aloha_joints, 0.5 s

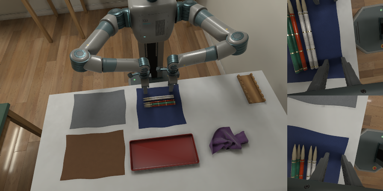R joints 100 31 -108 126 -91 75 4, 466 -109 884, 0 0 -100, -100 1 0, 36. L joints 100 25 -108 122 90 -74 5, 471 65 884, 0 0 -100, -100 2 0, 37. Torso joints 663. Base. Camera 1136 -133 1934, -51 1 -86, 11 99 -6
[1.747, 0.429, -1.883, 2.132, 1.579, -1.286, 0.087, 0.29, 1.737, 0.543, -1.877, 2.199, -1.588, 1.313, 0.075, 0.28, 0.663, 0.000, 0.000, 0.000]

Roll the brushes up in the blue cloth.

[1.746, 0.430, -1.884, 2.135, 1.577, -1.285, 0.089, 0.29, 1.734, 0.540, -1.877, 2.197, -1.589, 1.313, 0.085, 0.28, 0.663, 0.000, 0.000, 0.000]
